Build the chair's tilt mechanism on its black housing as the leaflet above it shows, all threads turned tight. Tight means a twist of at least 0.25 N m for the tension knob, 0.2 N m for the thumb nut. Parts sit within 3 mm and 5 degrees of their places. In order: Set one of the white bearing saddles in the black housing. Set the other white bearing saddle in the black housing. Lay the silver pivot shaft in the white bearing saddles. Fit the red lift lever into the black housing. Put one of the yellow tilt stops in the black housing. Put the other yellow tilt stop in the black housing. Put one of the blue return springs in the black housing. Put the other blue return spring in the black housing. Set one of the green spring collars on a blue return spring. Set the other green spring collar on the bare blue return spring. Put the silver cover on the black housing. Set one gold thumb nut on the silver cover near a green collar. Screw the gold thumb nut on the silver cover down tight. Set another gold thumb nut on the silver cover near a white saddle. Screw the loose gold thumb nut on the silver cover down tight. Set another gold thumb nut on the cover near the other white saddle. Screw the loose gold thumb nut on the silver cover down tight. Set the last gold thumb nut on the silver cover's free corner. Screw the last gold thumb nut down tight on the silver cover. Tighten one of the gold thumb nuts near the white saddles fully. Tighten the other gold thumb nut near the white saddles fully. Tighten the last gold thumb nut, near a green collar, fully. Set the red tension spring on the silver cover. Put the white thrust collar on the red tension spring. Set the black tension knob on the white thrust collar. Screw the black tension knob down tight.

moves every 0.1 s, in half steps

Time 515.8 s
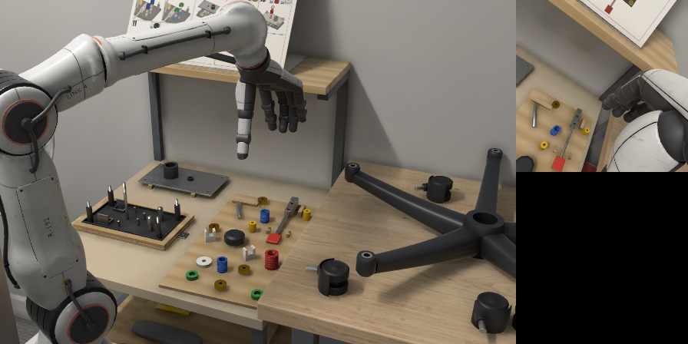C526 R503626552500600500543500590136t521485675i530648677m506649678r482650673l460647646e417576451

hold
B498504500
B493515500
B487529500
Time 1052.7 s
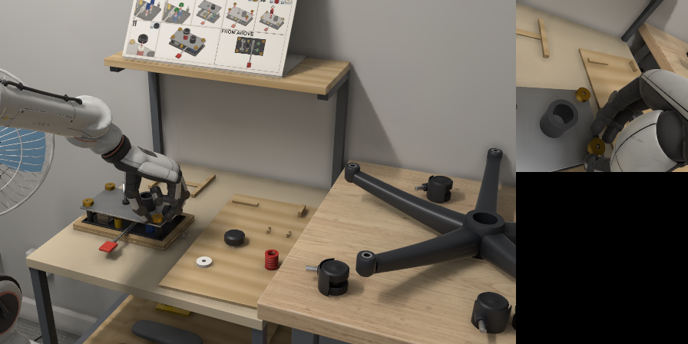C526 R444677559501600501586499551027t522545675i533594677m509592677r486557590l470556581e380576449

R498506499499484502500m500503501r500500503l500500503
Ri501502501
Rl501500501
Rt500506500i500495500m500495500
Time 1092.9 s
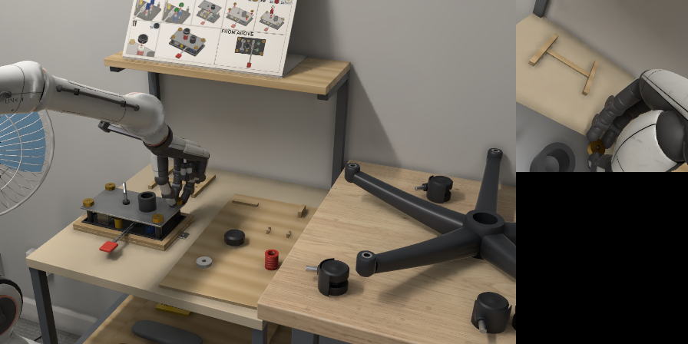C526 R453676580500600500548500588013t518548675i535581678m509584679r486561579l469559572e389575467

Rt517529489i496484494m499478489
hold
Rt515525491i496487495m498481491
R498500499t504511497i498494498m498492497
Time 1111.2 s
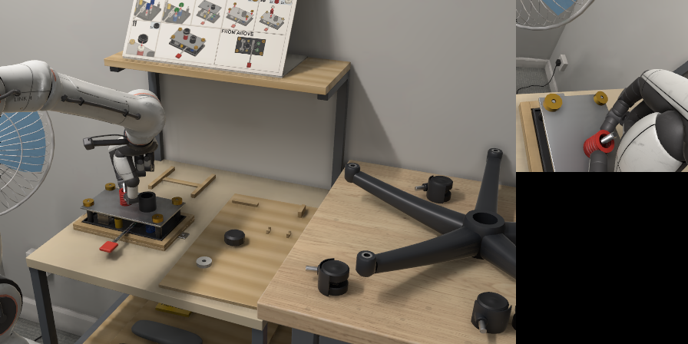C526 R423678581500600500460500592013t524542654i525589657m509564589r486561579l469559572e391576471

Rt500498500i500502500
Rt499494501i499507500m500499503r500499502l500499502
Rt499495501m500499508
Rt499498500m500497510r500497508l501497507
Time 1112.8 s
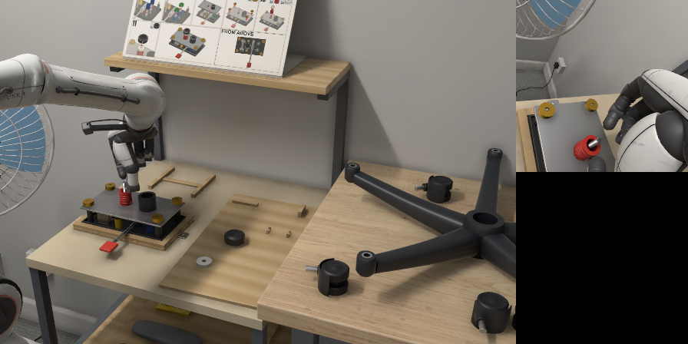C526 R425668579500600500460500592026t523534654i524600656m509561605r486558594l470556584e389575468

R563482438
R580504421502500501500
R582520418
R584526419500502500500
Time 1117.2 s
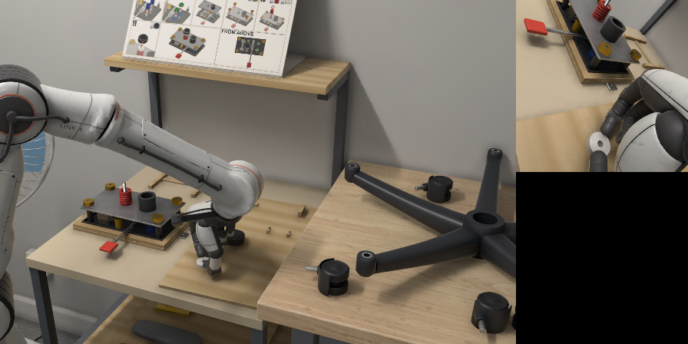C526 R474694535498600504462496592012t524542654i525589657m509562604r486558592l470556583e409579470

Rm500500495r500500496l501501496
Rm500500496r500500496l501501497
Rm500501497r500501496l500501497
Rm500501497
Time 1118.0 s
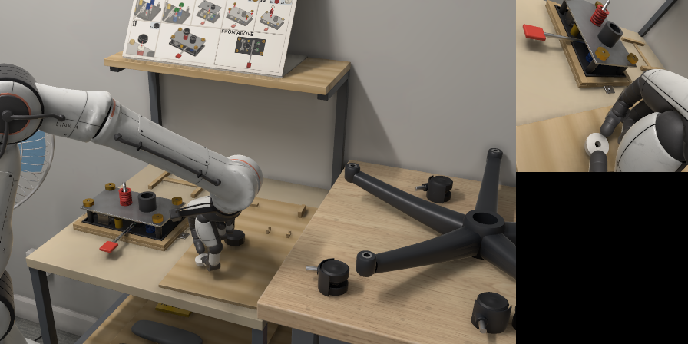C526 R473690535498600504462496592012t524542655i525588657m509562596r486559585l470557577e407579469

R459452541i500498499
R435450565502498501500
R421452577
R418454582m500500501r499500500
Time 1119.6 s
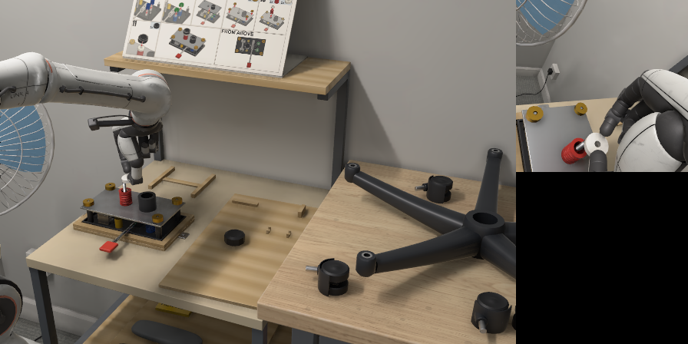C526 R426666583498600505460495591011t525542655i525588657m509562596r486558585l469557577e390576468

hold
hold
hold
R503498497
hold
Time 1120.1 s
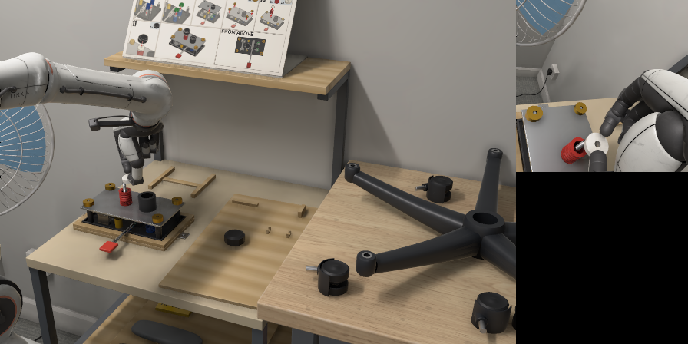C526 R427666582498600505460495591011t525542655i525588657m509562596r486558585l469557577e390576468

hold
hold
R497500497499500502500
R494502498498500506500
R491502498496500510500
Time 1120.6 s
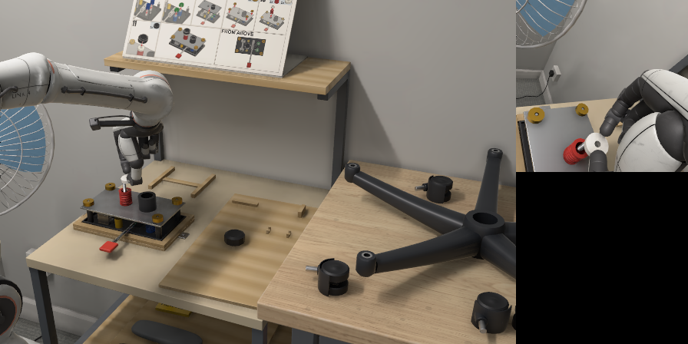C526 R426666582495600504460495592011t525542655i525588657m509562596r486558585l469557577e391576469

R491502498495500512500
R491502498495500512500
R493502499495500512500
R496504499498500509500
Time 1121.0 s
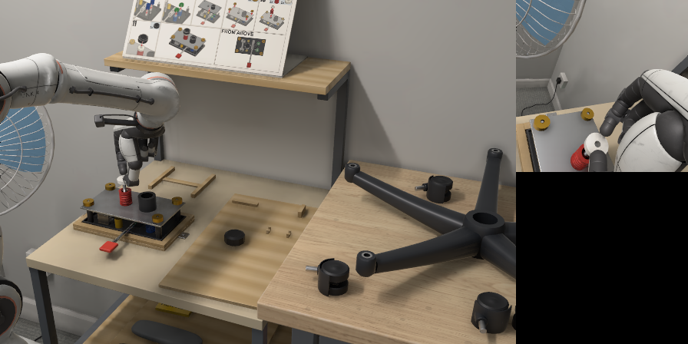C526 R423667582487599500461495592011t525542655i525588657m509562596r486558585l469557577e393576472

R497508497
R498510496
R500498497
hold
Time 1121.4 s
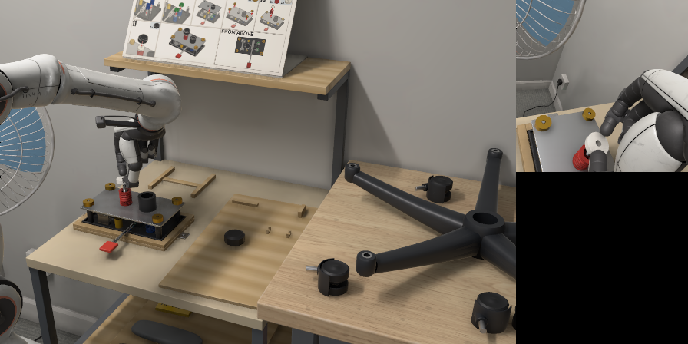C526 R423667582486599500461494592011t525542655i525588658m509562596r486558585l469557577e393576472

hold
hold
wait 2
R506496502
R514492505
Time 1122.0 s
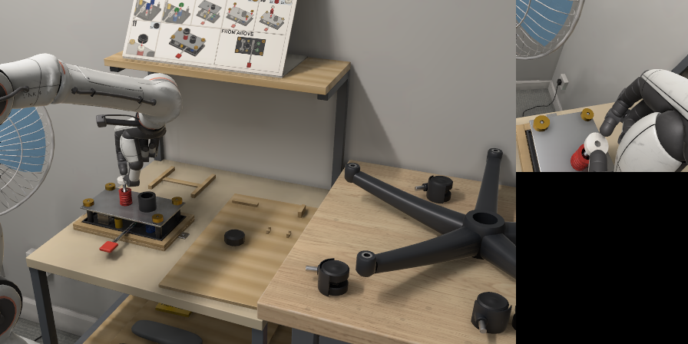C526 R424667582486599500461494592011t525542655i525588658m509562596r486558585l469557577e393576472

R516492506t500503499m500500501
R514492505
hold
hold
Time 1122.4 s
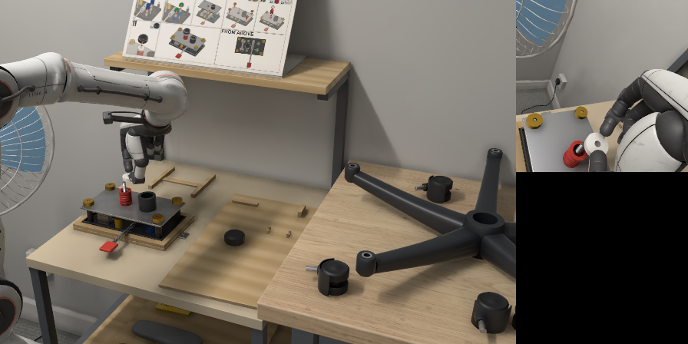C526 R427666583486599500461494592011t525542655i525588658m509562597r486558585l469557577e395577474

hold
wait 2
R495500496
R491500495502500501500
R490502494
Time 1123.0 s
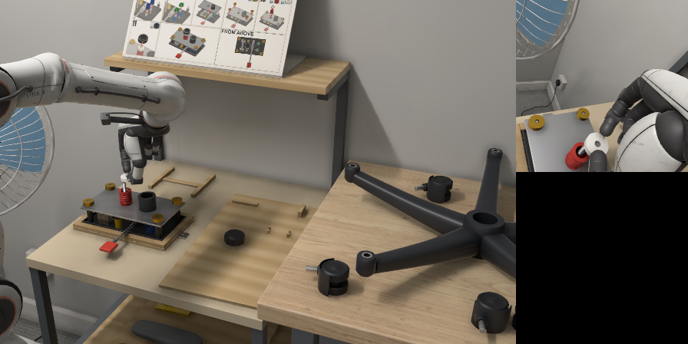C526 R425666583485599501461493592011t525542655i525588658m509562597r486558585l469557577e394577473

R491502492502500501500
R491502492503500503500
R492502493
R494506495
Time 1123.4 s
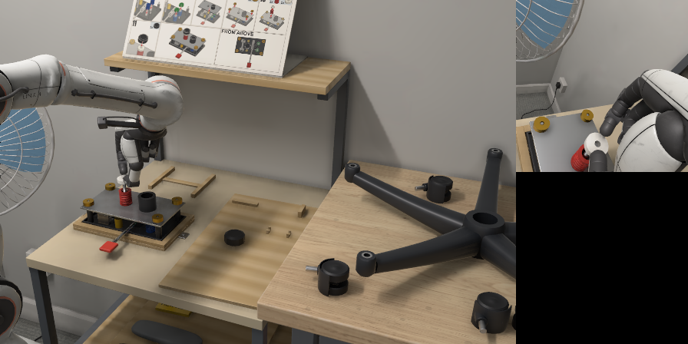C526 R423667582484599502461492592011t525542655i525588658m509562597r486558585l469557577e393576472

R497508497
R498510499
R501510498
R501510498
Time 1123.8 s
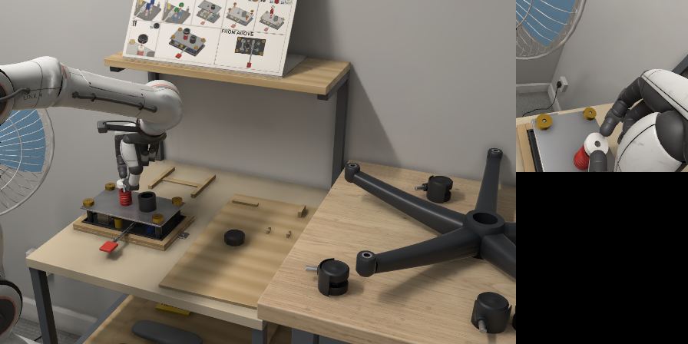C526 R423669582484599502461492592012t525542655i525588658m509562597r486558585l469557577e394576472

R500510497
R498512499
R498512499
R501510498
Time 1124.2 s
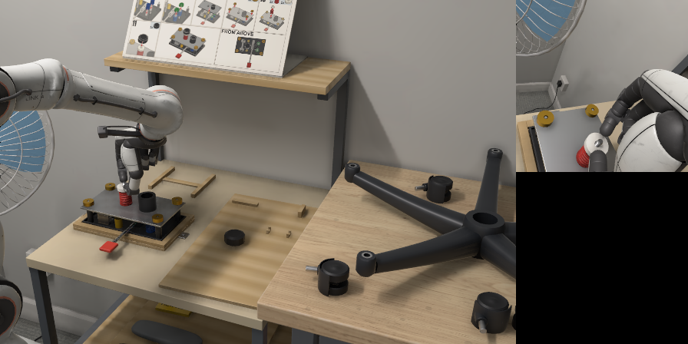C526 R423672582484599502461492592012t524542655i525588658m509562597r486558585l469557577e394577473

R501508498
Ri501496498m500500499r500501499
R498502499
hold
hold
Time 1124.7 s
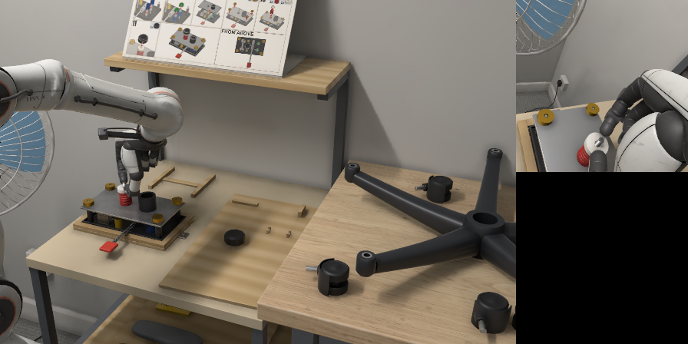C526 R423673582484599502461492592012t525542655i526588657m509562596r486559585l469557577e394577473

R500498497
hold
hold
R500500500
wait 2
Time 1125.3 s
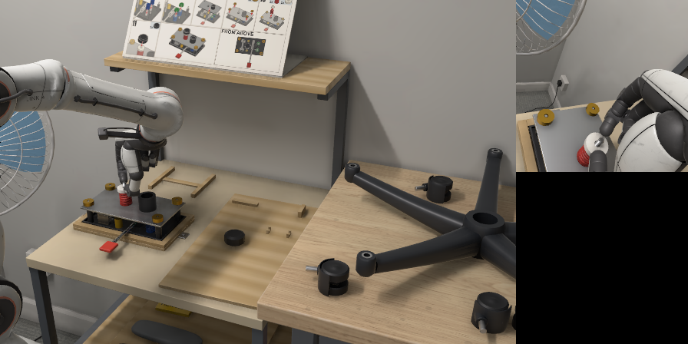C526 R423673582484599502461492592012t525542655i526588657m509562596r486559585l469557577e394577473

Rt500502500i500498499
Rt500500501i500499500
Rt500499500i500501500
Rt500498500i500502500
Rt500497500i500503500
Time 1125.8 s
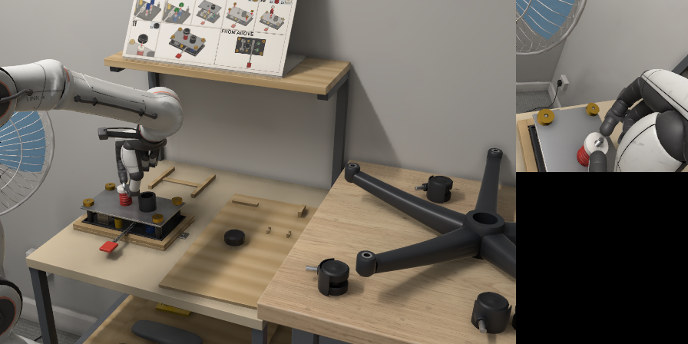C526 R423673582484599502461492592013t524541655i525589657m509562596r486559585l469557577e394577473

Rt500496500i500503500
Rt499492499i499509499m500500504r500500503l500500502
Rt499495500m500500507r500500504
Rt499498500m500500507r500501504l500500502
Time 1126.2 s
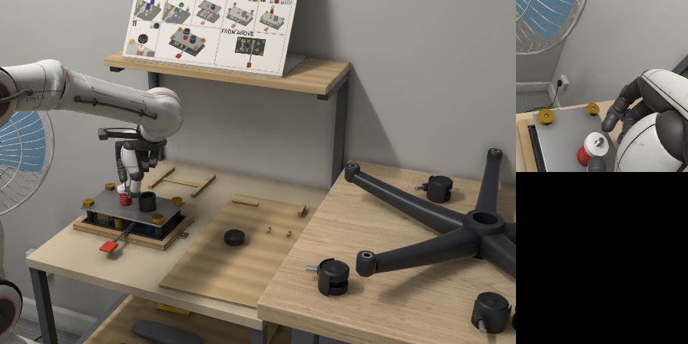C526 R423673582484599502461492592024t524534655i525597657m509562600r486559587l469557579e394577473

Ri499501500m500500505r500500503l500500502
Ri499500500r500500503l500500502
Rl501500502
Rm500500501r500499502l501500502
hold
Rr500499501l500499502
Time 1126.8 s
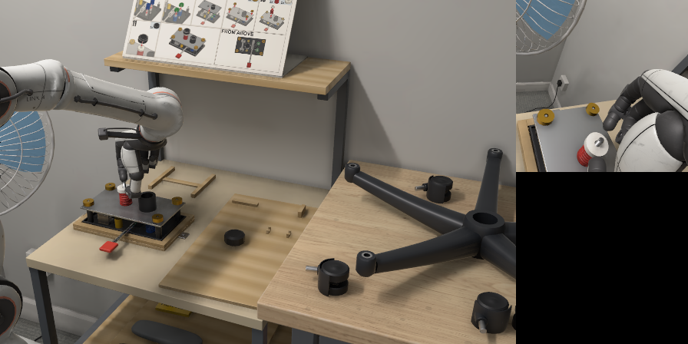C526 R423673582484599502461492592024t523534655i524598656m509562605r486558592l469557583e394577473

R500494497r500499502
R500486497l501499501
R501484498i500501500l501499501
R500486500
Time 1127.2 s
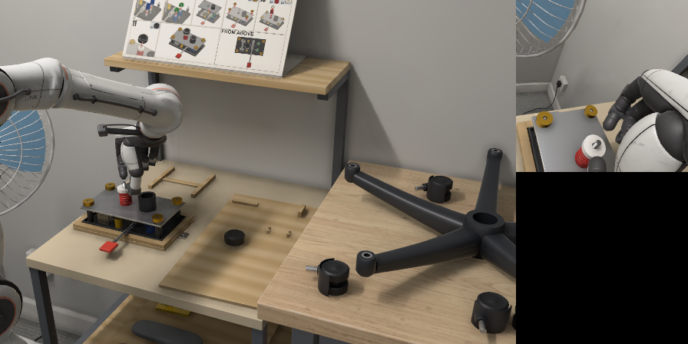C526 R423670582484599502461492592025t523534655i524599657m509562605r486557594l470555585e394576473

R498492499
hold
R500498497
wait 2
Rt500499501i500502502m500500501
Rt501492510i500512513m499501516
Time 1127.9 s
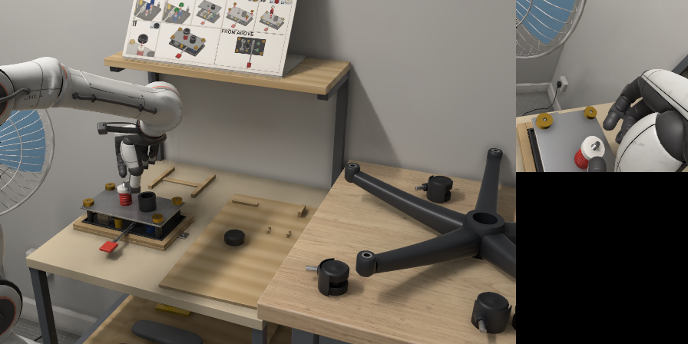C526 R423670582484599502461492592025t523534655i524600657m509562606r486557594l470555585e394576473

Rt500476520i501530521m498513544
Rt502464519i507540516m498552565
Rt499462508m501582550
Rt498476500i504515499m502569522
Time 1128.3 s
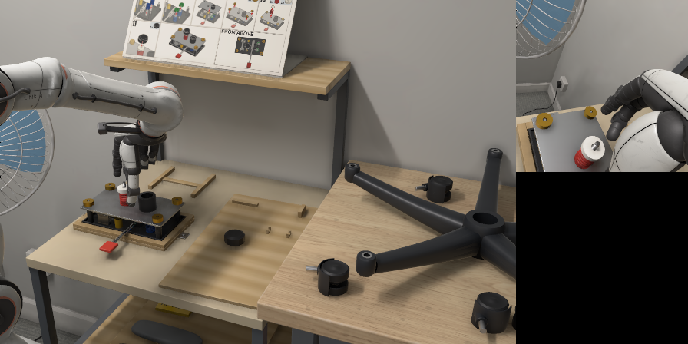C526 R423670582484599502461492592111t524496677i529643678m507613676r486557594l470555585e394576473

Ri505506499m502532502
Rt498496499m501510499
Rt499498500m500504500
hold
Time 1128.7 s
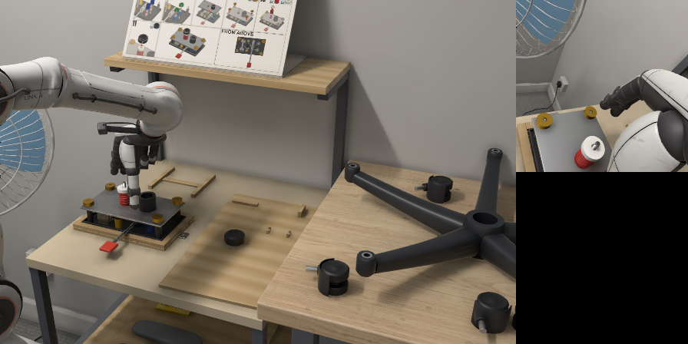C526 R423670582484599502461492592136t521484675i534647678m509648678r486557594l470555585e394576473

hold
hold
R501480498t500507501i500495500m500494500
R511464494t500512501i500489500m500488500
